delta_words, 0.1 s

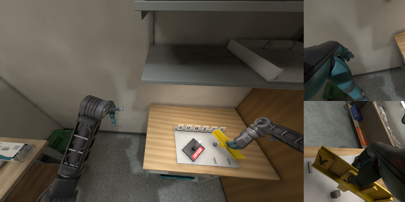R 531 696 258, -17 96 21, -78 0 -62, 5, tips 16 34 125, 22 54 126, 5 55 125, -13 53 121. L -213 467 336, 0 100 0, 28 0 -96, 96, tips 15 12 123, 21 -106 124, 4 -106 125, -13 -107 122. Base. Camera 859, 0 72 69, 100 0 0

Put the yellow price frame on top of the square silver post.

R left 14 up 8 away 1 tipnear 1 cw 19 close 5t501522492i498486494m500496498r500497498 L right 0 B500500500
